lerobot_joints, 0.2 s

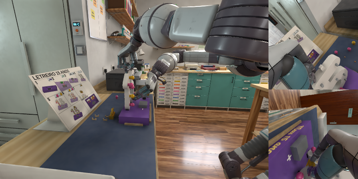R joints 122 47 -100 116 51 -27 -23, 763 -10 108, 77 10 -63, -12 99 0, 5, tips 22 40 153, 24 75 155, 9 56 79. L joints 130 31 -85 95 74 -70 43, 819 -24 249, 1 0 -100, -91 42 -1, 0, tips 30 -54 100, 26 -60 154, 8 -55 93. Torso joints 388. Base. Camera 683 716 354, 12 -96 -27, -99 -13 0
{"right_j1.pos": 121.8, "right_j2.pos": 47.4, "right_j3.pos": -99.7, "right_j4.pos": 116.4, "right_j5.pos": 51.4, "right_j6.pos": -27.5, "right_j7.pos": -22.7, "right_grip.pos": 4, "right_thumb_x.pos": 22.4, "right_thumb_y.pos": 40.3, "right_thumb_z.pos": 152.7, "right_index_x.pos": 24.2, "right_index_y.pos": 75.2, "right_index_z.pos": 154.9, "right_middle_x.pos": 9.0, "right_middle_y.pos": 55.6, "right_middle_z.pos": 78.8, "left_j1.pos": 129.8, "left_j2.pos": 30.6, "left_j3.pos": -85.4, "left_j4.pos": 94.8, "left_j5.pos": 73.8, "left_j6.pos": -70.0, "left_j7.pos": 42.7, "left_grip.pos": 0, "left_thumb_x.pos": 29.6, "left_thumb_y.pos": -54.3, "left_thumb_z.pos": 99.9, "left_index_x.pos": 25.8, "left_index_y.pos": -59.8, "left_index_z.pos": 153.7, "left_middle_x.pos": 8.1, "left_middle_y.pos": -54.7, "left_middle_z.pos": 93.2, "t1.pos": 387.8, "forward.pos": 0.0, "left.pos": 0.0, "turn_left.pos": 0.0}

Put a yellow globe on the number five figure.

{"right_j1.pos": 121.8, "right_j2.pos": 47.4, "right_j3.pos": -99.7, "right_j4.pos": 116.3, "right_j5.pos": 51.4, "right_j6.pos": -27.4, "right_j7.pos": -22.7, "right_grip.pos": 5, "right_thumb_x.pos": 22.4, "right_thumb_y.pos": 39.4, "right_thumb_z.pos": 152.6, "right_index_x.pos": 24.1, "right_index_y.pos": 76.0, "right_index_z.pos": 154.8, "right_middle_x.pos": 8.6, "right_middle_y.pos": 55.6, "right_middle_z.pos": 78.0, "left_j1.pos": 129.8, "left_j2.pos": 30.6, "left_j3.pos": -85.4, "left_j4.pos": 94.7, "left_j5.pos": 73.8, "left_j6.pos": -70.0, "left_j7.pos": 42.7, "left_grip.pos": 0, "left_thumb_x.pos": 29.7, "left_thumb_y.pos": -54.9, "left_thumb_z.pos": 100.0, "left_index_x.pos": 26.2, "left_index_y.pos": -58.8, "left_index_z.pos": 153.5, "left_middle_x.pos": 8.1, "left_middle_y.pos": -54.7, "left_middle_z.pos": 93.1, "t1.pos": 387.8, "forward.pos": 0.1, "left.pos": 0.0, "turn_left.pos": 0.0}
